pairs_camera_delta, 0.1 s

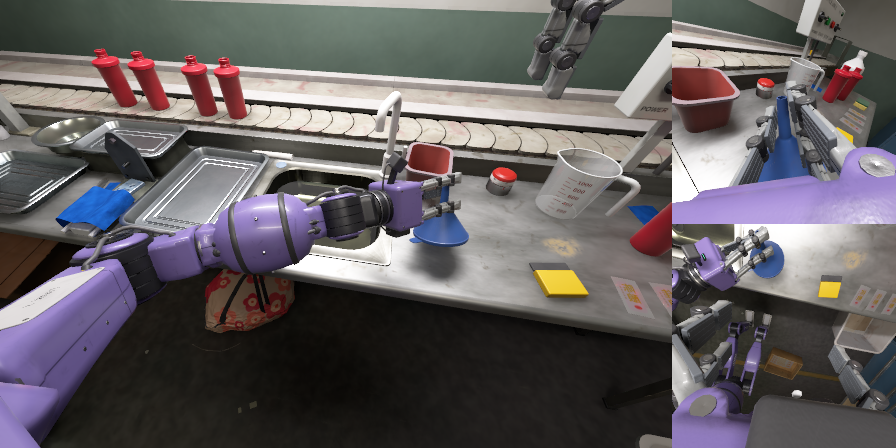R 293 -141 291, 0 69 73, 98 14 -13, 128. L 228 -67 566, 88 -22 43, 47 20 -86, 19. Camera 647, 0 -69 -73

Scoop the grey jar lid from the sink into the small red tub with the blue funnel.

R: position x=+0 y=+0 z=+0 | L: position x=-43 y=-23 z=+26 rotation rx=-5.5 ry=-5.9 rz=-4.8 grip=-19
